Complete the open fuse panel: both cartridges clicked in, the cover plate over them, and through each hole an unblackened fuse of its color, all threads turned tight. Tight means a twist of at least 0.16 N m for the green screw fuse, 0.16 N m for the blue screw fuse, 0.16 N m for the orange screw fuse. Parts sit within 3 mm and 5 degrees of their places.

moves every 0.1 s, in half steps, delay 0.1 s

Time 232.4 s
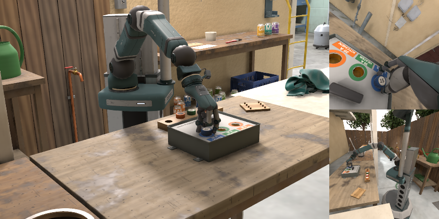C518 R526612534499600499545500411005t498532624i532560625m506545569e474535636

Rt510505500i494492497
Rt510505500i493492497
Rt511505499i492492497
Rt512506499i492492497
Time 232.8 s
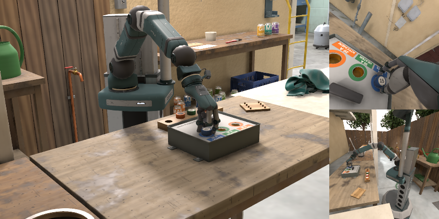C518 R526612534499600499545500411009t501530625i529562625m506545569e474535636

Rt513507498i492492496
Rt513508497i492491496
Rt513510497i493490496
Rt511511497i495489497
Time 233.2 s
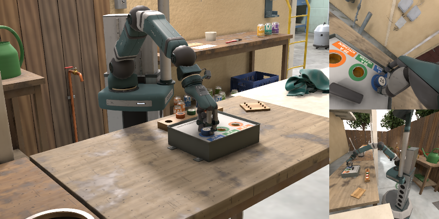C518 R526612534499600499545500411016t509525624i520567625m506545569e474535636

Rt505499500i496501500
Rt502496500i498504500
R500500500t501495500i499504500
Rt497496500i504503500
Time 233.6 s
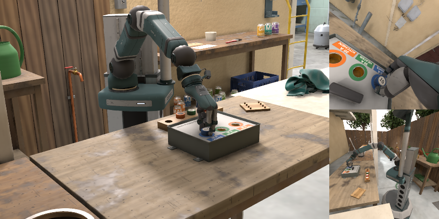C518 R526612534499600499545500411020t514522624i515570625m506545569e474535636

Rt490500500i511499500
Rt483505500i516495500
Rt483509500i515492500
Rt491510500i508491500
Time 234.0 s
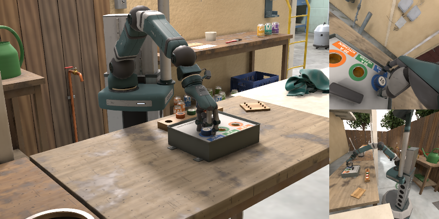C518 R526612534499600499545500411018t499523625i531567626m506545569e474535636

Rt501511500i500490499
Rt509513499i494488497
Rt510512499i493488497
Rt510506500i494491497
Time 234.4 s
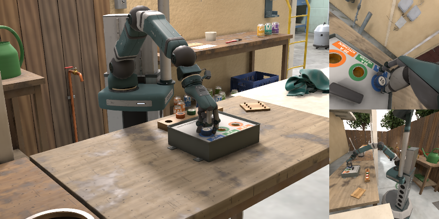C518 R526612534499600499545500411006t498532625i532560625m506545569e474535636

Rt510505500i493492497
Rt511505499i492493496
Rt513506498i492493496
Rt514506498i492493496
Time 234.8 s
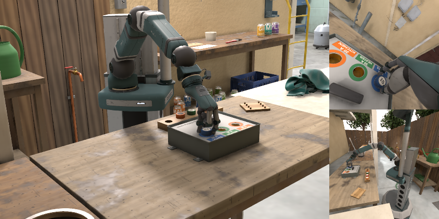C518 R526612534499600499545500411010t501529624i527563625m506545569e474536636

R497498500t515507498i492492497
Rt515508498i492492497
Rt514510498i493491497
Rt513511498
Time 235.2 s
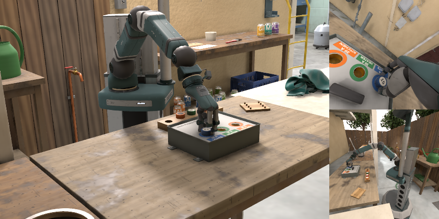C518 R527612535499600499545500411015t506525624i520566625m506545569e474535636

Rt509507499i497493498
Rt508499500i498501500
Rt507494500i499505500
hold
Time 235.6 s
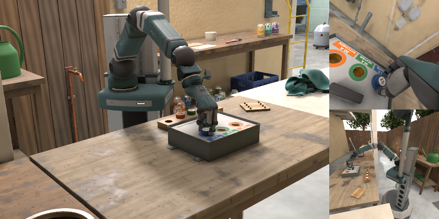C518 R526612534499600499545500411020t513522624i515569625m506545569e474535636

hold
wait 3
Rt500501500i500501500m500499503
Rm500499504
Rm500499504
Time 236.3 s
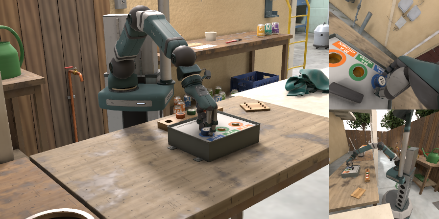C518 R526612534499600499545500411024t515519624i515572625m506544570e474535636

R500500500499496502500t500499500i500502500m500500502
R502500501496492505500m500500501
R502500501494486508500m500500501
R502500501493480513500
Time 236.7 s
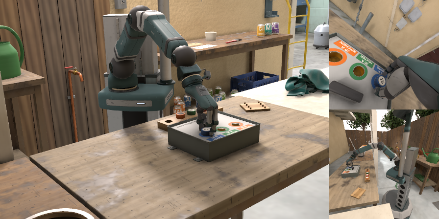C518 R526612534497600498547499412025t515519624i515574625m506544574e474535636

R503500502492478514500
R503502502491478513500
R502500504492482511500
R500500503494486508500
